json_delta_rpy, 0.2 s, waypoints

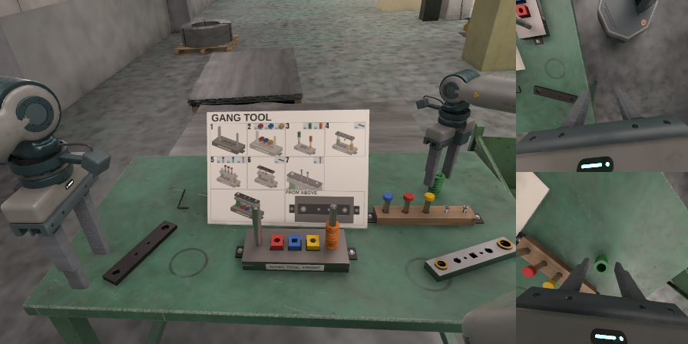R 697 -456 916, 0 0 -100, 26 -97 0, 62. L 486 378 1088, 0 1 -100, -94 34 0, 57. Base. Camera 45 193 1485, 82 -18 -54, -26 -96 -7

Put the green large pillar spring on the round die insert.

{"right": {"position": {"x": -0.3, "y": 0.1, "z": -2.0}, "rotation": {"roll": 0.0, "pitch": 0.1, "yaw": 0.0}}, "left": {"position": {"x": 0.0, "y": 0.2, "z": -0.2}, "rotation": {"roll": 0.0, "pitch": 0.1, "yaw": 0.0}}, "base": {"forward": 0.0, "left": -0.1, "turn_left": 0.0}}
